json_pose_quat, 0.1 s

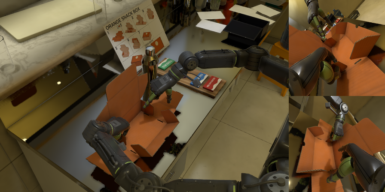R 552 -80 118, 15 11 -98, 46 87 17, 71, tips 16 -11 123, 15 105 124, 6 44 74, -10 40 66, -22 39 60. L 602 99 42, 13 -18 -97, 3 98 -18, 0, tips 16 -34 107, 19 -49 108, 6 -46 60, -10 -43 56, -21 -42 51. Base. Camera 115 620 911, 43 -60 -67, -82 -58 -1
{"right": {"position": [0.552, -0.080, 0.118], "rotation": [0.062, 0.244, 0.965, 0.071], "gripper": 0.071, "thumb": [0.016, -0.011, 0.123], "index": [0.015, 0.105, 0.124], "middle": [0.006, 0.044, 0.074], "ring": [-0.010, 0.040, 0.066], "little": [-0.022, 0.039, 0.060]}, "left": {"position": [0.602, 0.099, 0.042], "rotation": [0.065, 0.011, 0.994, -0.092], "gripper": 0.000, "thumb": [0.016, -0.034, 0.107], "index": [0.019, -0.049, 0.108], "middle": [0.006, -0.046, 0.060], "ring": [-0.010, -0.043, 0.056], "little": [-0.021, -0.042, 0.051]}, "base": [0.000, 0.000, 0.000]}

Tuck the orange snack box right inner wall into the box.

{"right": {"position": [0.544, -0.104, 0.118], "rotation": [0.027, 0.311, 0.945, 0.095], "gripper": 0.072, "thumb": [0.015, -0.013, 0.123], "index": [0.015, 0.106, 0.124], "middle": [0.006, 0.044, 0.075], "little": [-0.021, 0.039, 0.060]}, "left": {"position": [0.600, 0.102, 0.015], "rotation": [0.041, 0.012, 0.995, -0.096], "thumb": [0.020, -0.055, 0.094], "index": [0.023, -0.035, 0.095], "middle": [0.006, -0.045, 0.062], "ring": [-0.010, -0.044, 0.055], "little": [-0.021, -0.041, 0.052]}}
